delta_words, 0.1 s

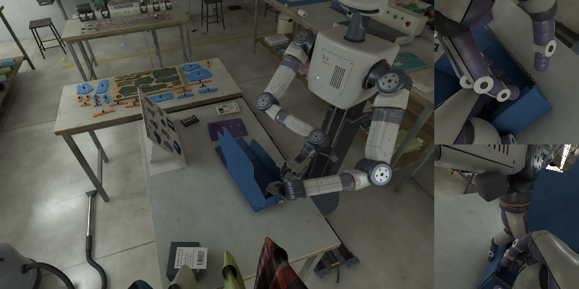R 299 927 672, -13 98 -17, -82 -21 -53, 28, tips 15 25 124, 21 68 125, 4 68 125, -13 68 121, -27 71 109. L 236 996 630, 2 100 -7, 40 -7 -91, 6, tips 16 -38 124, 20 -58 125, 4 -58 125, -12 -57 121, -27 -56 109. Base. Camera 1799, -3 71 70, 100 4 0

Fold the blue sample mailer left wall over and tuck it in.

R left 1 down 1 away 2 tipaway 2 tipright 1 open 1t500501501i501499502m500500500l500500500 L down 1 tipaway 0 close 6t504475489i500514494m501507497r500502499l500500500 B500500500
